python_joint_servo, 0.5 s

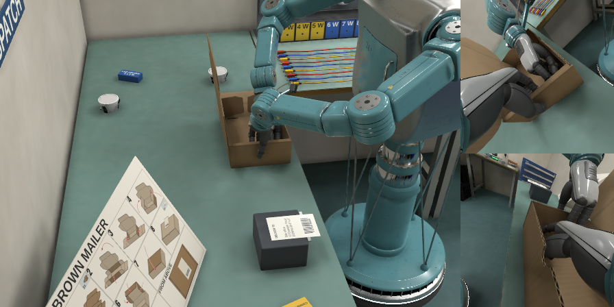R joints 68 35 -96 96 78 -25 6, 426 -19 758, -23 28 -93, 58 81 10, 0, tips 33 78 94, 29 113 120, 6 41 64. L joints 81 26 -93 83 95 -50 -46, 503 45 808, 8 8 -99, 6 99 9, 14, tips 15 -34 124, 21 -62 123, 4 -64 123. Torso joints 271. Base. Camera 915 1273 1753, -21 -78 -59, -96 27 -1
right.servo_j([1.188, 0.620, -1.677, 1.677, 1.357, -0.428, 0.111])
right.gripper.move(0.000)
right.move_thumb(0.033, 0.078, 0.094)
right.move_index(0.029, 0.113, 0.120)
right.move_middle(0.006, 0.041, 0.064)
left.servo_j([1.416, 0.458, -1.628, 1.443, 1.656, -0.869, -0.795])
left.gripper.move(0.014)
left.move_thumb(0.015, -0.034, 0.124)
left.move_index(0.021, -0.062, 0.123)
left.move_middle(0.004, -0.064, 0.123)
torso.move(0.271)
base.move(0.000, 0.000, 0.000)

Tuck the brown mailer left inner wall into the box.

right.servo_j([1.192, 0.610, -1.681, 1.670, 1.351, -0.442, 0.124])
right.move_thumb(0.033, 0.078, 0.095)
right.move_index(0.028, 0.113, 0.121)
right.move_middle(0.006, 0.040, 0.064)
left.servo_j([1.413, 0.531, -1.497, 1.471, 1.808, -0.915, -0.897])
left.gripper.move(0.010)
left.move_thumb(0.016, -0.036, 0.122)
left.move_index(0.021, -0.060, 0.123)
left.move_middle(0.004, -0.062, 0.123)
